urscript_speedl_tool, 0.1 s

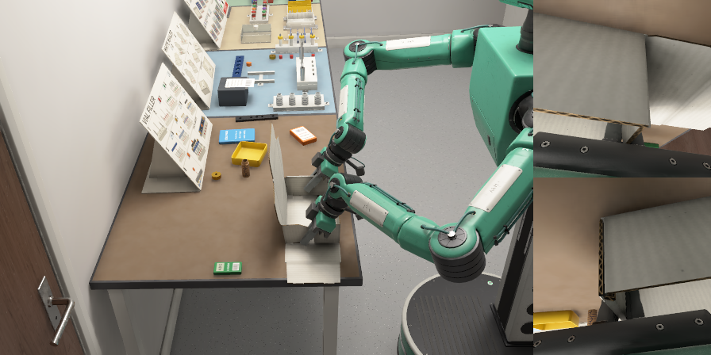R 78 1038 1410, -58 81 3, -4 0 -100, 10. L 55 1057 1186, -52 86 2, -5 0 -100, 3. Base. Camera 1075, -3 58 82, 100 5 0

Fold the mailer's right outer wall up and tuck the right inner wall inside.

speedl(in_tool([0.027, 0.002, 0.041, 0.00, 0.00, 0.00]), a=5) # right
rq_move(237) # right
speedl(in_tool([0.000, 0.000, 0.000, 0.00, 0.00, 0.00]), a=5) # left
rq_move(244) # left
set_base([0.000, 0.000, 0.00])
